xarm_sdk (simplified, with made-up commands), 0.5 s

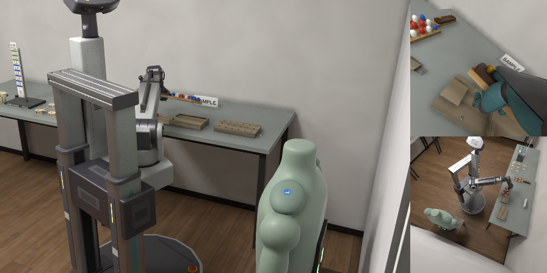R 503 420 870, -15 3 -99, 93 35 -13, 0, tips 17 46 112, 19 31 75, 5 29 74, -6 28 67, -15 22 67. Base. Camera -989 -1329 1673, 67 62 -40, 69 -73 2
arm.set_servo_cartesian([503.4, 420.4, 869.7, -172.4, -4.4, 109.8])
arm.set_gripper_position(0)
arm.move_thumb(16.6, 46.0, 112.4)
arm.move_index(18.6, 31.2, 75.3)
arm.move_middle(5.4, 29.0, 73.9)
arm.move_ring(-6.4, 27.8, 66.7)
arm.move_little(-14.6, 21.8, 66.7)
base.move(0.0, 0.0, 0.0)

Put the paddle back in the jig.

arm.set_servo_cartesian([505.4, 427.9, 863.1, -175.9, -7.7, 114.3])
arm.move_thumb(16.7, 48.3, 111.1)
arm.move_index(18.2, 30.6, 76.7)
arm.move_middle(5.4, 28.3, 73.6)
arm.move_ring(-6.7, 27.7, 63.4)
arm.move_little(-12.0, 21.4, 63.3)
